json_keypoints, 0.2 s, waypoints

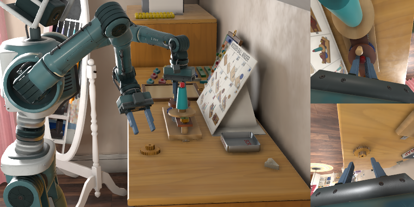R 382 -153 1099, 28 -59 -76, 91 42 0, 50. L 529 137 1117, 0 1 -100, -90 43 0, 17. Base. Camera 333 -1755 1660, 5 96 -28, 100 -6 -1
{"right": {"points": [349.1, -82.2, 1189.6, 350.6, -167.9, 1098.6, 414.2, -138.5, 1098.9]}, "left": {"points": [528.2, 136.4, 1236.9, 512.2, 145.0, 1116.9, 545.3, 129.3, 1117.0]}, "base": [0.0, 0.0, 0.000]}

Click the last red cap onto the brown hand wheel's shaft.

{"right": {"points": [356.9, -98.0, 1167.7, 358.4, -183.7, 1076.7, 421.9, -154.3, 1077.0]}, "left": {"points": [528.9, 136.2, 1230.0, 519.6, 141.2, 1110.1, 537.7, 132.7, 1110.0]}, "base": [-0.1, 0.2, 0.000]}
